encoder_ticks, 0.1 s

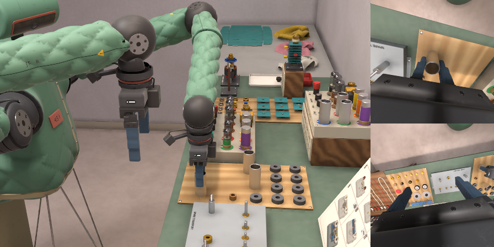R joints 15 118 5 116 124 -96 25, 508 -539 347, 0 0 -100, 0 100 0, 110. L joints 109 8 -106 106 -75 73 -91, 609 -201 52, 1 0 -100, 6 100 0, 32. Torso joints 488. Base. Camera 676 -1408 793, -8 90 -42, 100 7 -3
2220,3393,2106,3370,3456,960,2337,110,3291,2143,846,3249,1194,2880,1015,32,488,0,0,2048

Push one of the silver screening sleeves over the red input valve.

2220,3392,2106,3370,3456,961,2337,110,3299,2149,854,3249,1206,2891,1010,0,488,0,0,2048
